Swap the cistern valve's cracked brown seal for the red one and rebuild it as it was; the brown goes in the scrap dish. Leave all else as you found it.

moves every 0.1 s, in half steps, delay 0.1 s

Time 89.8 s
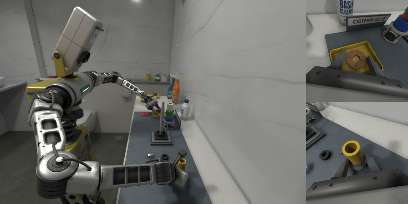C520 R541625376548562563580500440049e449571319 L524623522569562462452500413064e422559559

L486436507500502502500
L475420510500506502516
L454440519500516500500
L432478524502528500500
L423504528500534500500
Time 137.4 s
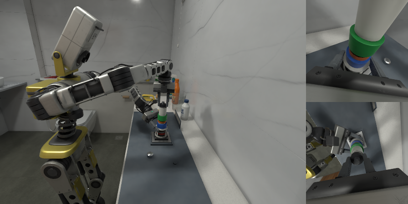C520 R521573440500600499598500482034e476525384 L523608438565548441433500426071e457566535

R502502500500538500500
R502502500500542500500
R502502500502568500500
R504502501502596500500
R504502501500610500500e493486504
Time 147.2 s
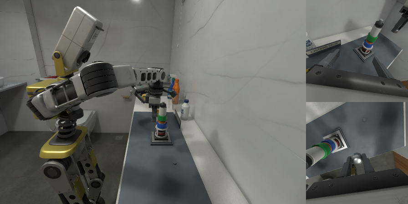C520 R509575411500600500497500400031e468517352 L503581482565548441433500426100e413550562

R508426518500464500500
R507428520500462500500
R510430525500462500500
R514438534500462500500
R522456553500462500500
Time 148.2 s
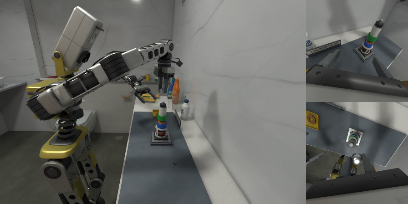C520 R520552439499600500561501421031e472517389 L503581483565548441433500426100e413550562

R509528513
hold
hold
hold
hold
hold
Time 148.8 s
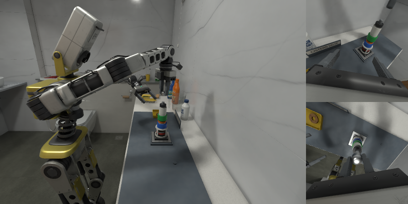C520 R521556441500600500562501422031e472518390 L503581482565548441433500426100e413550562

hold
R499510498
R499522498
R500536498498498500500
R500540500
R500538500500500500500e505506487
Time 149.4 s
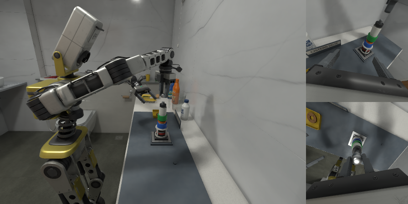C520 R521561440500600499563500422031e474520387 L503581482565548441433500426100e413550562

R500530500
R500524500
R500524500
R500524500
R500524500
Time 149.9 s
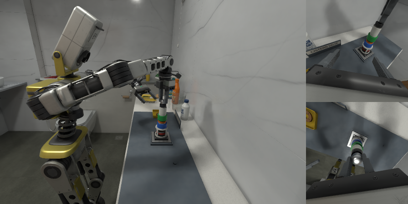C520 R521569440500600500563500422031e475522385 L503581482565548441433500426100e413549562

R500528500
R500536500
R500538498
hold
hold
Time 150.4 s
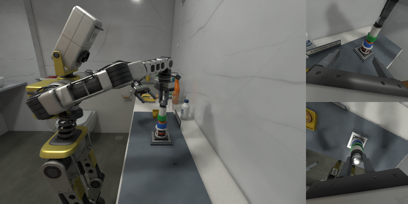C520 R521570440501600501563500422031e475522384 L503581482565548441433500426100e413549562

R500518498
R500506498
R500498498
R500494498
hold
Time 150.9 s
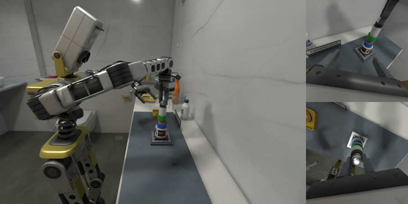C520 R521570440500600500563500422031e475522385 L503581482565548441433500426100e413550562

hold
R500500500
hold
R500500500500500500500
hold
R500500500500500500529
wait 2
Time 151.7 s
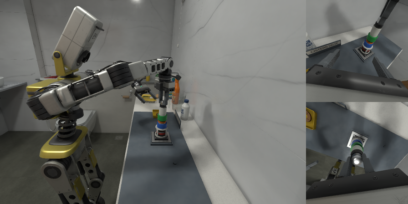C520 R521570440500600500563500422051e475522385 L503581482565548441433500426100e413549562

hold
R500490500
R500466500
R497444489
R490436467
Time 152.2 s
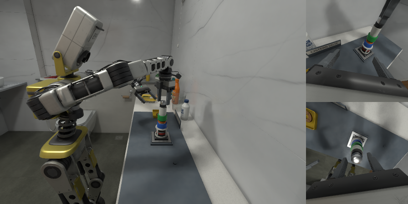C520 R521565440500600500563500422060e474520386 L503581482565548441433500426100e413549562

R484444440
R480468417
R476488405
R475496403
R477494412
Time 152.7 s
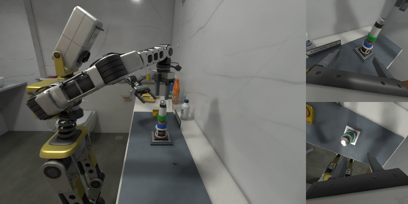C520 R516555421500600500563500422060e470515363 L503581482565548441433500426100e413549562

R481496429
R487498451
R495498478
hold
R500500502
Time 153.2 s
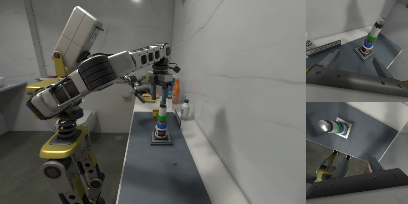C520 R512555407500600500563500422060e467515353 L503581482565548441433500426100e413549562

hold
hold
hold
hold
hold
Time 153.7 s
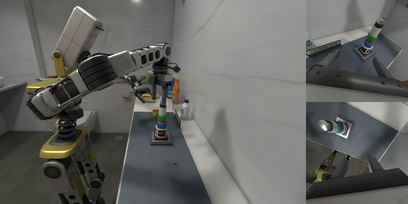C520 R512555407500600500563500422060e467515353 L503581482565548441433500426100e413549562

hold
hold
hold
hold
hold
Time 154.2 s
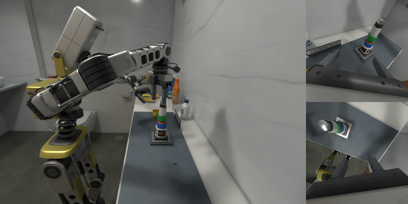C520 R512555407500600500563500422060e467515353 L503581482565548441433500426100e413549562

done
